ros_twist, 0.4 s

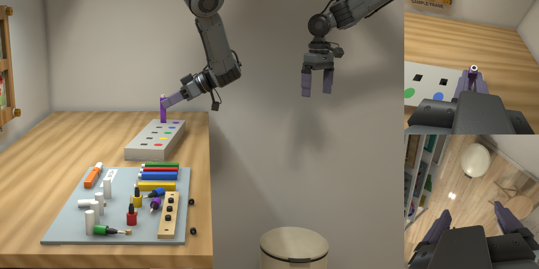R 80 -250 139, 0 0 -100, -17 -99 0, 94. L 444 62 100, 73 48 -49, 55 -84 0, 16. Base. Camera -761 1309 437, 63 -74 -25, -76 -65 0

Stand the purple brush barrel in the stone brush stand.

right_twist: {linear: {x: 0.000, y: 0.000, z: 0.000}, angular: {x: 0.00, y: 0.00, z: 0.00}}
right_gripper: {position: 0.094}
left_twist: {linear: {x: -0.002, y: 0.000, z: -0.060}, angular: {x: 0.00, y: 0.00, z: 0.00}}
left_gripper: {position: 0.011}
cmd_vel: {linear: {x: 0.000, y: 0.000}, angular: {z: 0.000}}
